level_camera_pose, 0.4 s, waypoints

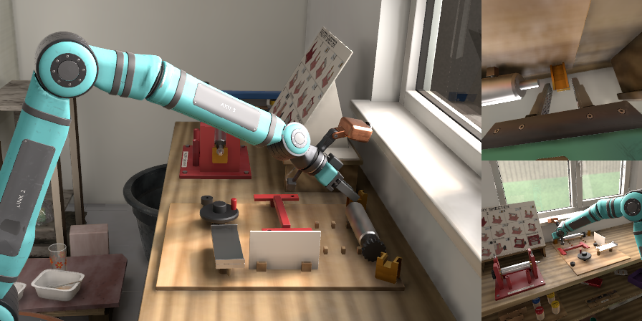R 297 621 1438, 76 64 12, -16 0 99, 40. Base. Camera 1459, 1 35 94, 100 -2 0
R574655610576564512484500599040 B500500500

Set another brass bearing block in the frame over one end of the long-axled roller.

R574657609576564513484500599040
